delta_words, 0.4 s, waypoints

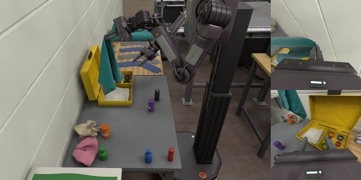R 2 714 1307, -76 42 -50, -55 0 84, 60. L -147 417 1033, -86 47 22, -31 -80 51, 3. Base. Camera 905, -1 59 81, 100 2 0

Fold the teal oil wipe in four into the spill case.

R right 0 L right 13 up 3 away 14 tipaway 15 ccw 6 tipright 4 close 1
